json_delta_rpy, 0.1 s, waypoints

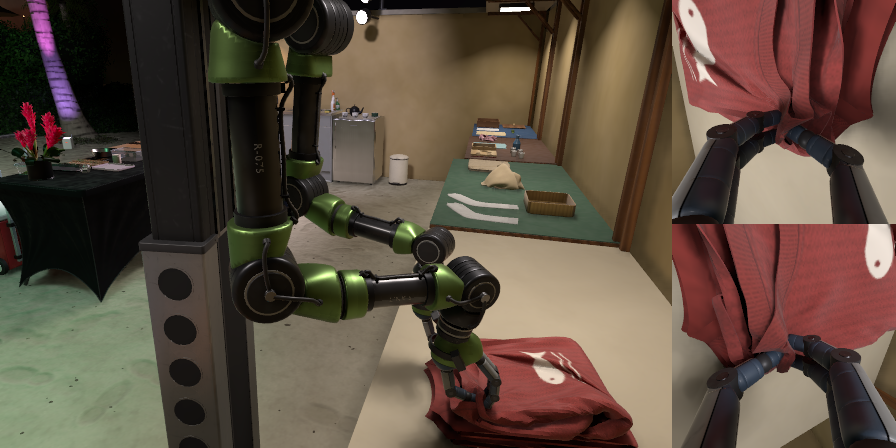R 433 -94 878, 47 0 -88, 88 0 47, 0, tips 0 -6 142, 12 9 145, -12 8 145. L 417 103 872, 57 0 -82, -82 0 -57, 1, tips 0 9 142, 12 -10 145, -12 -10 145. Base. Camera 250 -807 1448, -12 94 -32, 99 12 1

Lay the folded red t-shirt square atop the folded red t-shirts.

{"right": {"position": {"x": -5.6, "y": -0.9, "z": 4.7}, "rotation": {"roll": -0.1, "pitch": -3.0, "yaw": 0.0}, "thumb": {"thumb_x": 0.0, "thumb_y": 14.1, "thumb_z": -7.3}, "index": {"index_x": 0.0, "index_y": -12.7, "index_z": -5.4}, "middle": {"middle_x": 0.0, "middle_y": -13.6, "middle_z": -6.1}}, "left": {"position": {"x": -2.1, "y": 0.7, "z": 4.6}, "rotation": {"roll": 0.0, "pitch": -0.4, "yaw": 0.0}, "grip": 0.00, "thumb": {"thumb_x": 0.0, "thumb_y": -14.6, "thumb_z": -7.2}, "index": {"index_x": 0.0, "index_y": 14.0, "index_z": -6.1}, "middle": {"middle_x": 0.0, "middle_y": 12.4, "middle_z": -5.7}}, "base": {"forward": -0.1, "left": -0.2, "turn_left": 0.0}}
